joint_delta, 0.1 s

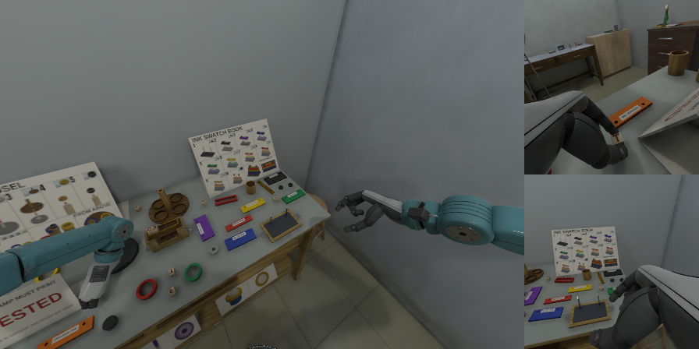R joints 121 82 -143 126 66 -15 69, 408 -235 249, 0 67 -74, 100 0 -1, 34, tips 15 13 125, 15 80 125, 6 44 74. L joints 52 54 -84 69 77 -102 -135, 288 500 36, -14 48 -87, 96 29 0, 9, tips 15 -28 124, 16 -60 126, 7 -44 68. Torso joints 408. Base. Camera 123 -2 654, 76 -2 -65, -2 -100 0

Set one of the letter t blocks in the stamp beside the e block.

R500500500500500500501501t500500500i500500500m500500500 L514532521538530472515491t501486496i502514495m500500497 B500500500
